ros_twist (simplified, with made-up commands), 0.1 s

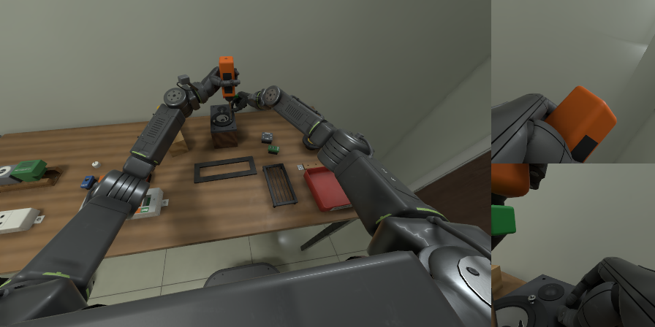R 726 -49 109, 6 69 -72, 96 17 24, 0, tips 18 32 103, 13 52 105, 5 37 63, -8 34 56, -18 33 50. L 653 -67 277, -20 -98 6, -96 18 -22, 26, tips 20 -3 104, 17 -44 99, 4 -38 93, -9 -37 91, -24 -43 90. Base. Camera 126 -12 522, 59 -9 -80, -15 -99 0

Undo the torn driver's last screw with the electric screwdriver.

right_twist: {linear: {x: -0.005, y: 0.003, z: 0.003}, angular: {x: 0.00, y: 0.00, z: 0.00}}
right_gripper: {position: 0.012}
right_thumb: {thumb_x: -0.014, thumb_y: -0.011, thumb_z: 0.001}
right_index: {index_x: 0.000, index_y: 0.000, index_z: 0.000}
right_middle: {middle_x: 0.000, middle_y: 0.000, middle_z: 0.000}
right_ring: {ring_x: 0.000, ring_y: 0.000, ring_z: 0.000}
right_little: {little_x: 0.000, little_y: 0.000, little_z: 0.000}
left_twist: {linear: {x: -0.005, y: 0.002, z: -0.004}, angular: {x: 0.00, y: 0.00, z: 0.00}}
left_gripper: {position: 0.010}
left_thumb: {thumb_x: 0.000, thumb_y: 0.000, thumb_z: 0.000}
left_index: {index_x: 0.000, index_y: 0.000, index_z: 0.000}
left_middle: {middle_x: 0.000, middle_y: 0.000, middle_z: 0.000}
left_ring: {ring_x: 0.000, ring_y: 0.000, ring_z: 0.000}
left_little: {little_x: 0.000, little_y: 0.000, little_z: 0.000}
cmd_vel: {linear: {x: 0.000, y: 0.000}, angular: {z: 0.00}}
